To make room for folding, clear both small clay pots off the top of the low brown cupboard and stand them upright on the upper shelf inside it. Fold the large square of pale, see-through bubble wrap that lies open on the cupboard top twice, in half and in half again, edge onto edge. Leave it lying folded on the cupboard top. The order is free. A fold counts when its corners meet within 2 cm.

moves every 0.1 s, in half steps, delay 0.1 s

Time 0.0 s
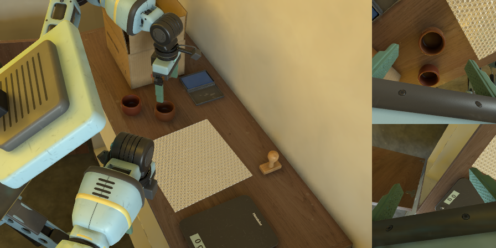C548 R478725386500600500535500594110e445681317 L493728497501600500465501406110e425661532

hold
R500496500 L500496500
R500488500e502498501 L500488500e499496504
R500474500e501492503 L500476500e499488508
R499464502e499480504 L500464500e501480509
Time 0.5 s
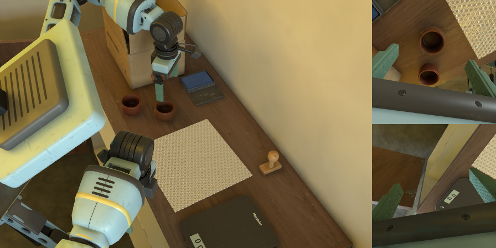C548 R478723386500600500535500594110e445681317 L493726497501600500465501406110e425661533

R500456500e497472503 L500456500e499474508
R500446500499500497500e496466505 L500448500500500500500e498472506
R500454500e496466505 L500454500e498472506
R500460500500500500500e497468503 L500460500e500472506
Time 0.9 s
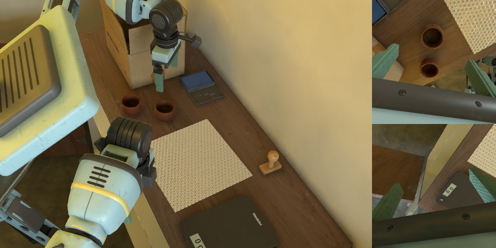C548 R478712386501600499535500594110e445675318 L493716497501600500465501406110e425656534

R500460500e495466503 L500462500e500472506
R500462500e495464503 L500462500501500498500e500472506
R500460500e494462504 L500460500e500470506
R500460500e494462504 L500460500e503468505
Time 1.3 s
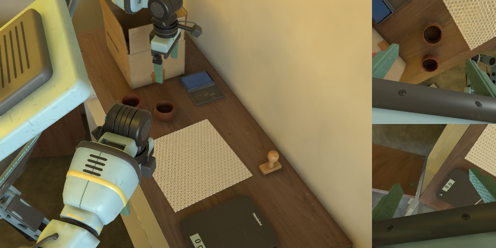C548 R478704386501600500535500594110e444668319 L493707497502600500465501406110e425650535

R500458500e492460504 L500458500e503468505
R500460500e492460504 L500460500e502470507
R500458500e492458504 L500458500e502470507
R500458500499500497500e490458505 L500458500498500499500e502470507
